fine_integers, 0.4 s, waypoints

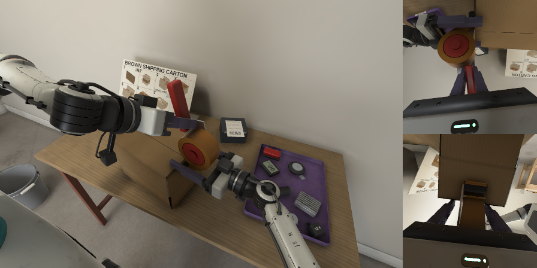R 465 -112 206, 18 98 -6, -98 18 0, 90. L 466 -124 330, 78 -31 -55, 20 95 -25, 22. Base. Camera 125 -308 642, 68 29 -67, 41 -91 3
46491,-11155,20571,-11121,13355,10460,8958,46615,-12360,33018,863,21728,-3916,2189,0,0,0

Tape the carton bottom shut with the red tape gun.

46610,-11282,18825,-11423,13731,10242,8951,47096,-10976,36554,672,21737,-4194,23,11,5,2
